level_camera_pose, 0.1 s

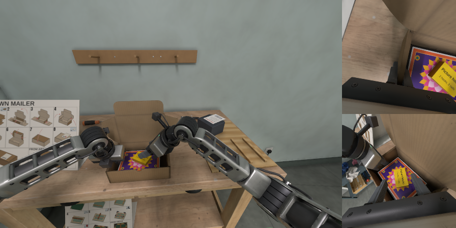R -95 344 350, -67 68 30, 41 0 91, 64. L -237 429 355, -3 93 36, 100 0 9, 9. Base. Camera 1330, 0 47 88, 100 0 0
R476586338433568530541500591064 L441607339497593536600500509009 B500500500

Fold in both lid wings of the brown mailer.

R486580339444581517532502595058 L441604338497593536600500509022
